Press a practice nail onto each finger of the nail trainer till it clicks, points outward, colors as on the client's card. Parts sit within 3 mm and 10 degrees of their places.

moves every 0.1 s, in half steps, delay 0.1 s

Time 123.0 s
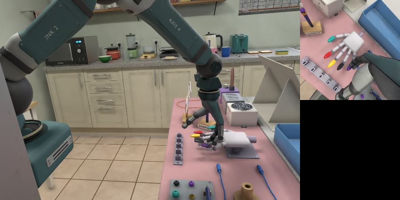C520 R536592412442581510580559488085t515495624i521595623m504596625e478477386

hold
R497512499m502507500
R498508501i500511498
R498502501i500511498m502507499
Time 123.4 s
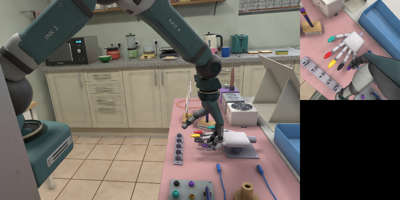C520 R536592412442581510580559488086t515495624i521596625m504597626e478477386

R500498500i500512498
R503494501m501506499
R504490500
R502486499i500503499m500498500
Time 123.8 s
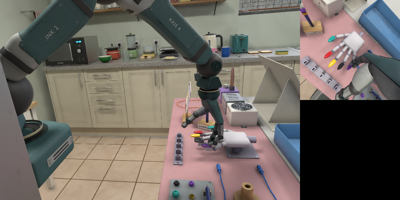C520 R536591412441580509579560488093t515495624i522604624m505603625e477477385

R500482500i500494502m499495501
R500488500i500492502
Ri500493502m499497500
hold
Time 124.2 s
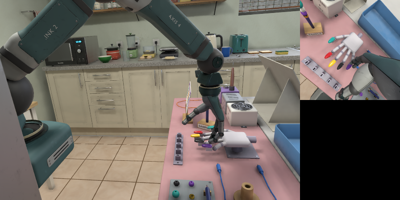C520 R536588412441580509579560488091t515495624i521602625m504600626e476476385

Ri500498500
R498498501
R497490507
R495482515
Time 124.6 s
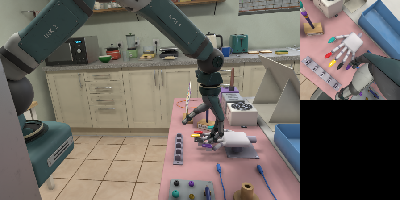C520 R536588412440580509579560488088t515495624i521598625m504598625e476476385

R485484537
R476492557
R473498563
R476500557
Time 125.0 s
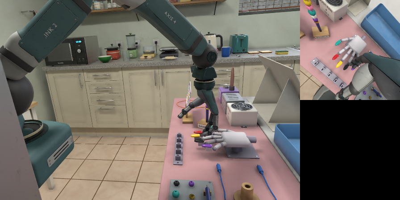C520 R533585421440580509579560488088t515495624i521598625m504598625e474474388

R482506544
R488514533
R493518519
R499516506
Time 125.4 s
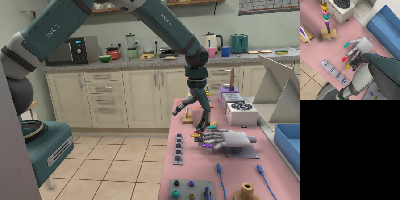C520 R529587429440580509579560488088t515495624i521598625m504598625e473475393

R500510500
R500506500
hold
R500502500
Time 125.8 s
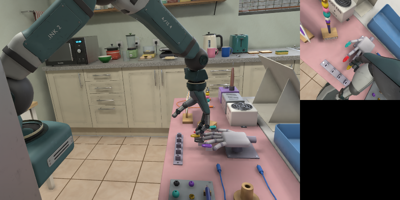C520 R529589430440580509579560488088t515495624i521598625m504598625e473476393

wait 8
R499500503
hold
R499500503
R499500503
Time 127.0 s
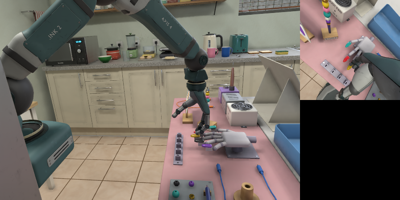C520 R529589430440580509579560488088t515495624i521598625m504598625e474476394

hold
hold
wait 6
R499500498
R500500496
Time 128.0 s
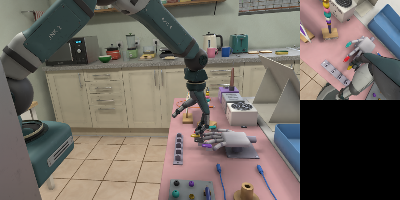C520 R529589430440580509579560488088t515495624i521598625m504598625e474476394

R500500496
hold
R499500498
hold
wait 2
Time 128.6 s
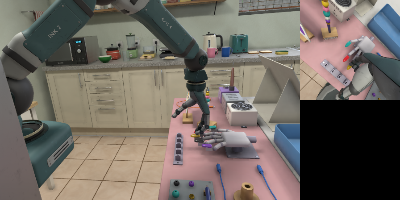C520 R529589430440580509579560488088t515495624i521598625m504598625e473476393

R500502500
hold
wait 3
R501502502
R501504502
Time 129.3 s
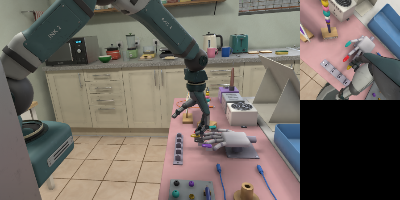C520 R529589430440580509579560488088t515495624i521598625m504598625e474476394

R499506503
R499506503
R498506501
R500508500
